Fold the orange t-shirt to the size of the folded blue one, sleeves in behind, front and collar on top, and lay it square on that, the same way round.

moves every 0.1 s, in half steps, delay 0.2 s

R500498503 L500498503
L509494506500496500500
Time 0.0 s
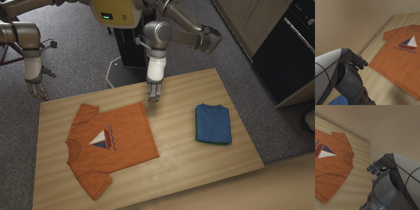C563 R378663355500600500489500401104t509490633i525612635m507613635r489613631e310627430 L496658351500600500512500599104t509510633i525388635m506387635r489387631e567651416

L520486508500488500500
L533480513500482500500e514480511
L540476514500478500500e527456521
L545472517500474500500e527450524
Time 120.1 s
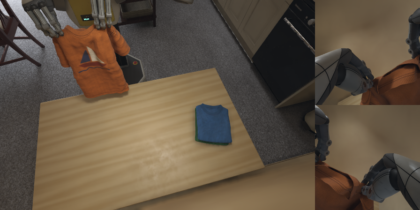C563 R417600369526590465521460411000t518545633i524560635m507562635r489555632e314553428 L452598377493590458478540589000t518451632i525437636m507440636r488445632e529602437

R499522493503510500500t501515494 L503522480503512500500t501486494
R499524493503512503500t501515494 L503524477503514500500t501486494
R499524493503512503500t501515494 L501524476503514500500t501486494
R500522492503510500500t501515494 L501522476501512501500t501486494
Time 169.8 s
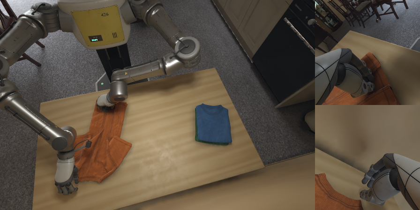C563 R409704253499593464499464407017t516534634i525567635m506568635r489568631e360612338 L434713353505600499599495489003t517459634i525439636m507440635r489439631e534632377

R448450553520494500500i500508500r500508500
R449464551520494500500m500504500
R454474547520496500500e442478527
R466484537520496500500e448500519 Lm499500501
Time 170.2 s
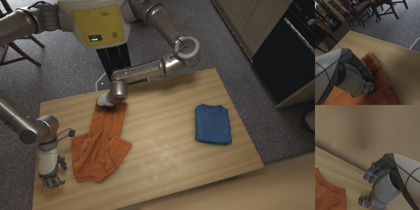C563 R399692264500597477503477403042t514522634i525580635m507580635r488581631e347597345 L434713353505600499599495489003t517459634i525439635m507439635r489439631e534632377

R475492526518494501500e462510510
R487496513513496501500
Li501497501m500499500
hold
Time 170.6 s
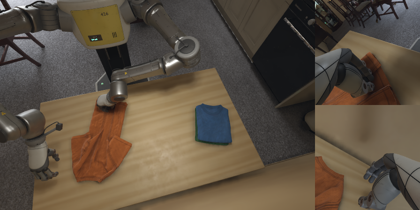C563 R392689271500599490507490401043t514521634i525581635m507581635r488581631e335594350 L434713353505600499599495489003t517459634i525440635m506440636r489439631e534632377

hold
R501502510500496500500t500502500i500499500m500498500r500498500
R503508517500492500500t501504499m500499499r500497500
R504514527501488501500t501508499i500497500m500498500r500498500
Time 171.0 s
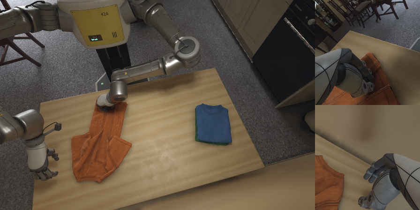C563 R392690271501600491507491401043t514521634i525581635m507581635r488581631e335594350 L434713353505600499599495489003t517459634i525440635m506440635r489439631e534632377

R506516537503482500500t500501500i500498500
R506518545503476500500t500502500m500499500 Lm501499501
R506520551501474501500t499497500
R509524557501470501500
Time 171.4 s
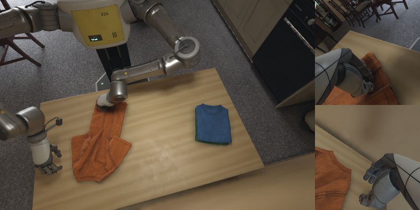C563 R392693277501600492519492402036t515526634i525578635m507579635r489579631e332595351 L434713353505600499599495489003t517459634i525440635m506440635r489439631e534632377

R509526559504468501500
R509528559504470501500
R510528558504470501500
R509526554503472500500e484520501
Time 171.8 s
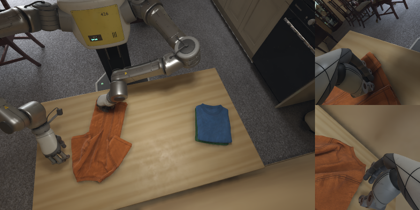C563 R394699289501600494540494409038t514524634i525578635m506578635r489579631e327596353 L434713353505600499599495489003t517459634i525440635m507440635r489439631e534632377

R507526547503476500500e482522502 Lm500498500
R507528541503480500500
R506526531503484500500
R504526521503490500500
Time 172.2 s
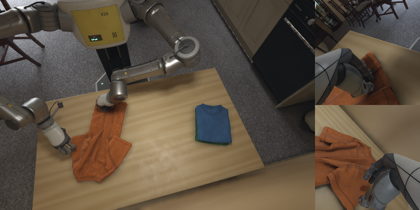C563 R395705300502600496558496419038t514524634i525578635m507578635r489579631e322599354 L434713353505600499599495489003t517459634i525440635m507439635r489439631e534632377

R503522511 Lm499499501
R503520506
R501518504
R501514501
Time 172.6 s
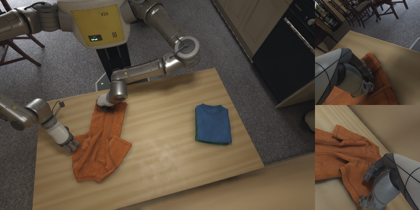C563 R396710304502600498563497422038t514524634i525578635m506578635r489579631e322602353 L434713353505600499599495489003t517459634i525440635m506439635r489439631e534632377

R501510501 Lm500500501
hold
R500500503 Lm501500500
hold
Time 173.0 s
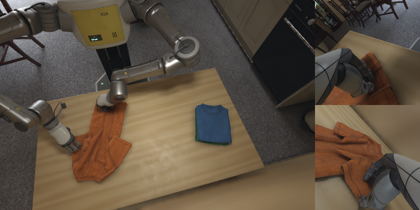C563 R396713304502600498563497422038t514524634i525578635m506578635r489579631e322605352 L434713353505600499599495489003t517459634i525440635m506440636r489439631e534632377

hold
Ri500499500m500499500r500498500 Lm500499500
Rt500502500r500496500
Rt501510498i500495499m500498499r500495500
Rt501517496i499491498m500496499r500496500
Rt501518496i499490498m500495499 Li500498501
Rt500512497m500495499r500498500
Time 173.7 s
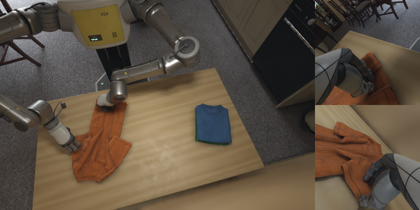C563 R396714304502600498563497422034t515527633i525576635m506577635r489575631e322605352 L434713353505600499599495489003t517459634i525440635m507439635r489439631e534632377

Rt499507498i500495499m500495499r500497500
Rt499505499i500496500m500496500r500496500
Rt499504500i500496500m500496500r500496500 Li500497500
Rt499504499i500496499m500497500r500496500 Lm500500501
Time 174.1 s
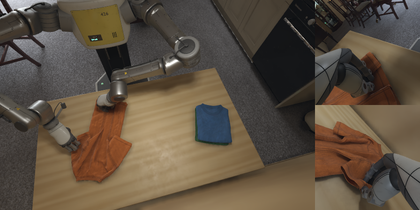C563 R396714304502600498563497422008t518544629i524566633m506571633r489572631e322605352 L434713353505600499599495489003t517459634i525440636m507439635r489439631e534632377

Rt499505499i500495499m500496500r500496500
Rt499505499r500497500
Rt499506499i499495499m500497500r500497500 Li501498501
Rt499507498i499493499m500497500r500497500 Lm500499501
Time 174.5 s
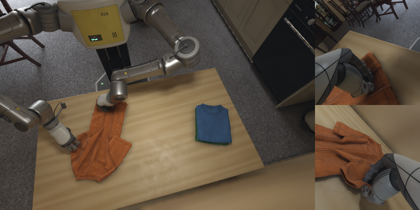C563 R396714304502600498563497422002t518546630i524564633m506566633r489566631e322605352 L434713353505600499599495489003t517459634i524439635m507440635r489439631e534632377

Rt500507497i499493498m500497499r500497500
Rt500508497i499492497m500497499r500497500
Rt500509497i499492497m500497499
Rt500509497
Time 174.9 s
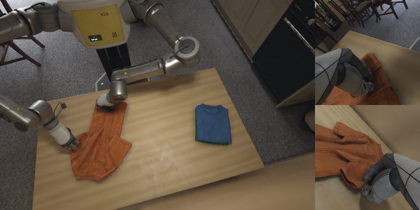C563 R396714304502600498563497422000t518547631i524563634m506563634r489563631e322605352 L434713353505600499599495489003t517459634i525439635m507440636r489439631e534632377

Rt500509497r500499500 Lm500498500
Rt500509497i499491498m500498500
Rt500509496r500499500
Rt500510496i499490497m500497499r500499500 Li500498501
Rt500511496i499490497m500496499r500498500
Rt500511496
Rt500511495
Rt500512495i499489496r500499500
Rt501512495m499496499
Rt500512495 Li501498501m500500501
R503500503t501512495
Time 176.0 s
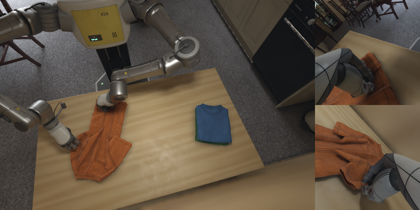C563 R396714304502600498563497422000t518546632i525562635m507560634r489558631e322605352 L434713353505600499599495489003t517459634i525440635m506439635r489439631e534632377

Rt501512495r500499500
Rt501512495
Rt501512495
Rt501512495
Rt501512495
Rt501512495
Rt501512495e511496494 Lm500499500
Rt501512495e521486493
Rt501512495e528480491
R501496501500498500500t501512495
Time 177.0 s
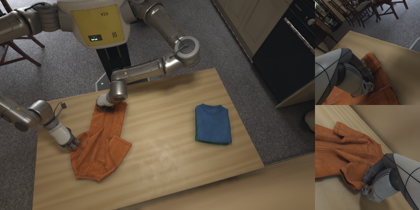C563 R396714304502600498563497422000t518546632i526561635m506560634r489557631e322605352 L434713353505600499599495489003t517459634i525440636m506440635r489439631e534632377

R499486499499494499500t501512495e524476496
R497478497496494499500t501513495e523468500
R499474496496494499500t501513495e524466501
R499474493499492499500t501513495e535460498
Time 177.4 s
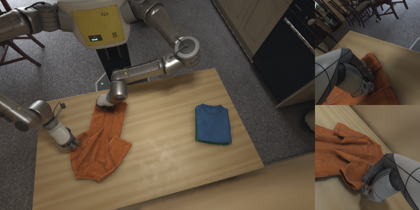C563 R396713303503600497564496423000t518546632i526561635m506559634r489557631e326600352 L434713353505600500599495489003t517459634i525440636m506439635r489439631e534632377

R497474489497490497500t501513495e552452496 Li500497500
R496472484496490496500t501513495e559450497
R496472487497490497500t501513495m500496498
R497472486497490497500t501513495
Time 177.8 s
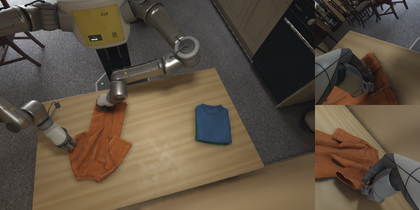C563 R395707301505600495569493428000t518547632i526562635m506560634r489557631e332591353 L434713353505600500599495489003t517459634i525440635m506440635r489439631e534632377

R500472483496490499500t501513495i497489496
R504470482496490499500t501513495 Lm500499501
R504470482497490497500t501513495r500499500
R506470480496488496500t501513495 Li500498501
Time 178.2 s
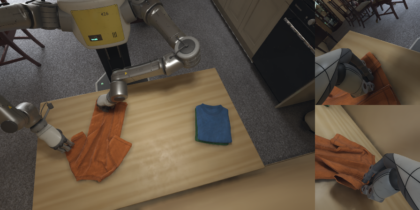C563 R394701297508599493574489434000t518547632i525562635m506560634r489557631e339584353 L434713353505600499599495489003t517459634i525439635m506439635r489439631e534632377

R506470480496488496500t501513495
R511470480496488496500t501513495
R521474482496488496500t501513495e507506496
R525476483496488496500t501513495i498488496e507508493 Li501498501
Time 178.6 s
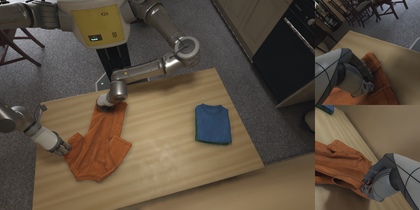C563 R395695292512599491579485440000t518547632i525562635m506560634r489556631e341581354 L434713353505600499599495489003t517459634i524439635m506440635r489439631e534632377

R525476483496488493500t501513494e513508490
R528478483496488493500t501513494e515510487 Li501499501
R531486486497488494500t501513494i498487495m500495498
R534494491497488494500t501513494
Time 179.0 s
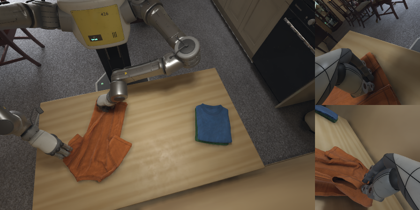C563 R400690288517598490584481449000t518547632i525562636m506560634r489556631e342581354 L434713353505600499599495489003t517459634i525439635m506439635r489439631e534632377

R537500494497488494500t501513494
R538502496496488493500t501514494
R535506496496490493500t501514495
R534510497497490494500t501514495
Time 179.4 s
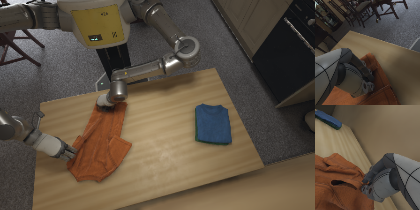C563 R408688285522597490587476457000t518547632i524562636m506559634r489556631e345584351 L434713353505600499599495489003t517459634i525440636m506440635r489439631e534632377

R531514497497488494500t501514494 Li500498501m500499500
R530518498497488494500t501514494
R528520497497490494500t501514494r500499500
R527520498497490494500t501514494
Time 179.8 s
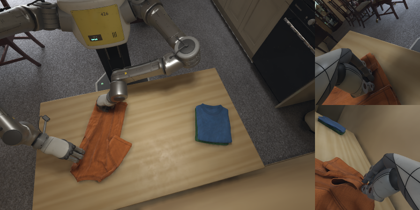C563 R416691284527596490589471466000t518547632i524562636m506559635r489556631e347590347 L434713353505600499599495489003t517459634i525440636m506439635r489439631e534632377

R525520500499490496500t501514494
R521520498499490496500t501514494 Li501497500
R521520498497490494500t501514494e521534484
R520520500497490494500t501514494e521536484
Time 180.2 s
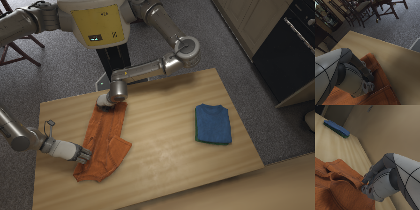C563 R421696283531595491591468473000t518547632i524562636m506559635r489555631e349597344 L434713353505600499599495489003t517459634i525440636m506439635r489439631e534632377

R518518498499492496500t501514494e515534487
R517518500499494496500t501514494
R516516501499494496500t501514494 Li500498501
R508512500500494497500t501514494 Lm500500501
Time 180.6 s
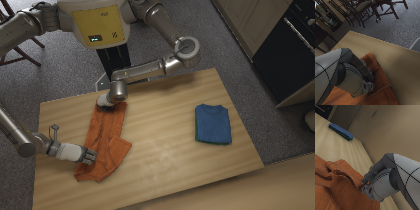C563 R426700282535593492591464480000t518547632i524562636m506559635r489555631e352604341 L434713353505600499599495489003t517459634i525439635m506439635r489439631e534632377

Rt501514494
R503498503t501514494
Rt501514494
R501498501t501514494 Lm501500500
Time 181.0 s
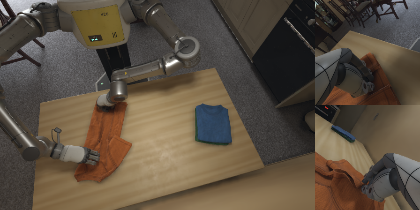C563 R428703282537593494591462484000t518547632i524562636m506559635r489555631e354608340 L434713353505600499599495489003t517459634i525440635m506440636r489439631e534632377

Rt501514494
Rt501514494
Rt501514494 Lm500499500
Rt501514494
R501502501t501514494
R501506501t501513494
R503506503t500507497i499492497m500499499r500504500 Lm499499500
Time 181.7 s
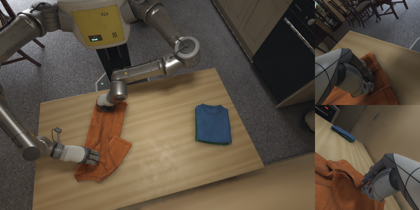C563 R428703282537593493591462484000t518547632i524562636m506559635r489555631e354608340 L434713353505600499599495489003t517459634i525440635m507440635r489439631e534632377

R504504501t498493500i500503499m501508500r500508500
R504502501t497483502i500511500m501514501r500513500 Lm499499501
R507500501t497481502i500512500m500513501r500515500
R511496500r500510500 Lm500500501
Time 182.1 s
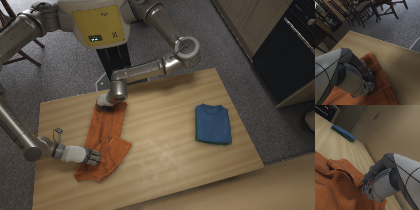C563 R429704282537593493591462484000t518545632i525562635m506561634r489559631e354609339 L434713353505600500599495489003t517459634i525440635m506439635r489439631e534632377

R516496499t499495500m500502500r500506500
R521494498
R528494500
R531490500 Lm501499500
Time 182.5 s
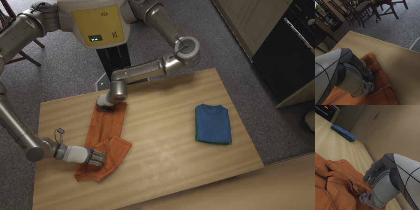C563 R431704282537593494591462484030t515527634i525574635m506574635r489573631e356609339 L434713353505600499599495489003t517459634i525440635m506440636r489439631e534632377

R528482500
R517468506500504500500 L501494501
R506454511500506500500 L501482501
R500448514500510500500 L501470499499498499500i501500500
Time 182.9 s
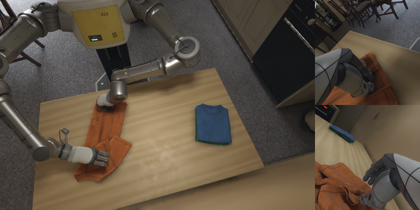C563 R437702281537593494591462484030t515527634i525574635m507574635r489574631e360608339 L434713353505600499599495489003t517459634i525440635m507439635r489439631e534632377

R497452517500512500500t500498500i500502500m500502500r500502500 L503464497t500502500i500500499r500499500
R489458520500514500500t499495500i500505500m500506500r500506500 L503466494500496500500t499505500i500497499m500496500r500495500
R477464523500516500500t499494500i500506500m500507500r500507500 L506470489t499508500i499493500m500492500r500492500
R462468527500518503500 L511470483500494500500t498510500i500490500m499490500r500490500
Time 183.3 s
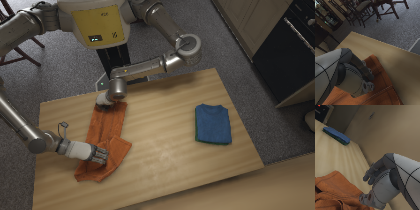C563 R438693283537593491590462477031t515527634i525575635m507574635r489575631e357599342 L435708352505600499599495490004t517459634i525438636m507439635r489439631e534628377

R449468531500522503500 L515470479500490503500t498511500i500490500m499489500r500490500
R445472536501524501500 L520470472500488503500t498510500i500490500m500490500r500490500
R442478536503526503500 L524470465500486503500i500494500r500494500
R446484534503526503500 L528474460500486503500e514486511
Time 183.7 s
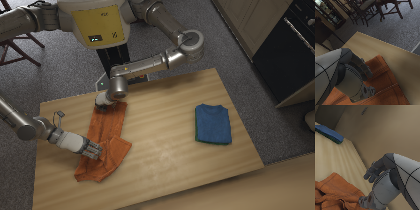C563 R430685289534593485586463464043t514521634i525580635m507581635r489581631e346590348 L437702348504600500600496495026t515470634i525428635m506428635r489427631e536625379

R455490534504524504500 L529482459500484503500
R458494534504524504500 L528488457500482503500
R459494536506524506500 L527496456499484501500
R459496536506524506500 L525498455499484501500
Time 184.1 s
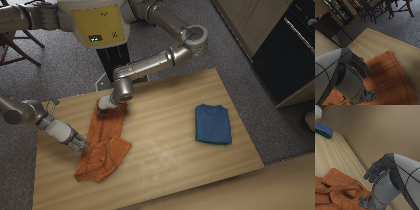C563 R418682296529594481578466447043t514521634i525581635m507581635r489582631e331587355 L443696339502600500600498506038t514477634i525422635m507422635r489422632e539622382

R462496536506524506500 L527498453499482501500
R463498537509524506500 L525498452499480501500
R466496537510524504500 L525498452499480501500e499504499
R470496535510526504500 L525498452499482501500e497504497
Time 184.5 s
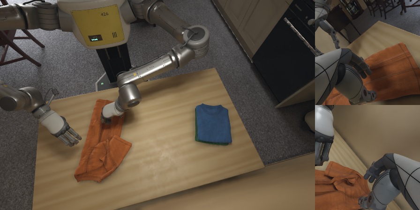C563 R408681303521596480567471432043t514521634i525581635m507581635r489582631e318589362 L448696329501600501598499519039t514477634i525422635m507421635r489422632e541623382

R470498535510526504500 L524498450499482501500e493502496
R470498535511524503500 L521500450499482501500
R473498535510524501500 L518500453499482501500
R479496535507524501500 L517500455496484501500
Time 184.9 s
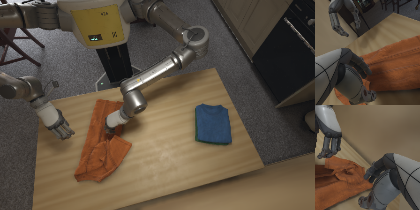C563 R400681310515597483553478418043t514521634i525581635m507581635r489582631e312589367 L454696318499600501594501533039t514477634i525422635m507421635r489422632e540623382

R479502538508524503500 L515506456497484500500
R480506537510524501500 L514514455497486500500
R483508537508524500500 L511524455499486501500
R483510537507522499500 L508530463499488501500e479518485
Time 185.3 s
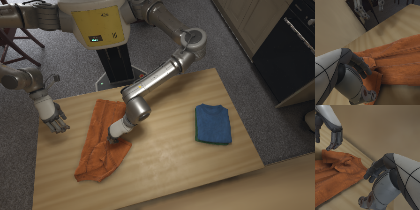C563 R394681318512599488537484408043t514521634i525581635m507581635r489582631e308590371 L457697307498600500589502545039t514477634i525422635m507421635r489422631e538625380

R485512535507522499500e499498493 L507530473497490500500e480516486
R486514537507522499500 L504528484497492500500
R489516537507520499500 L503530492
R490514535506520497500 L503532497500498500500
